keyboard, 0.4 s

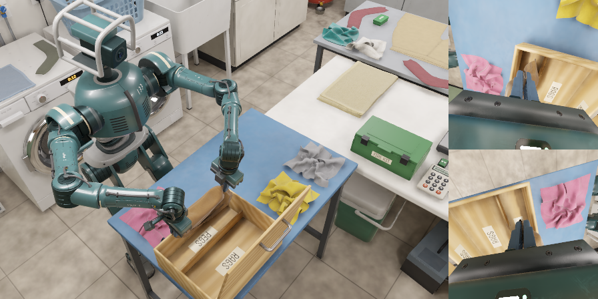R -201 1102 704, -11 99 13, -72 -17 67, 5. L -40 1104 887, -13 99 11, 73 17 -66, 4. Base. Camera 2084, -3 72 70, 100 4 0

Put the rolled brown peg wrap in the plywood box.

R> a7 f30 s10 x5 L> a7 f30 s10 x4
